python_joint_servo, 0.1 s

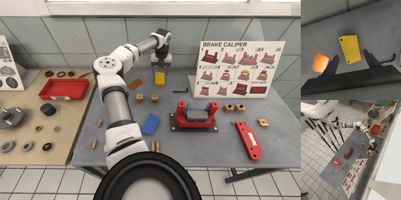R joints -24 94 98 65 83 84 -35, 877 -96 64, 0 0 -100, -10 -100 0, 74. Torso joints 670. Base. Head -3 52. Camera 245 -4 605, 62 -3 -79, -5 -100 0
arm.servo_j([-0.414, 1.633, 1.707, 1.139, 1.456, 1.474, -0.619])
arm.gripper.move(0.074)
torso.move(0.670)
base.move(0.000, 0.000, 0.000)
head.move(-0.051, 0.906)

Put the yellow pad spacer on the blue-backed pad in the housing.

arm.servo_j([-0.413, 1.626, 1.713, 1.140, 1.462, 1.464, -0.623])
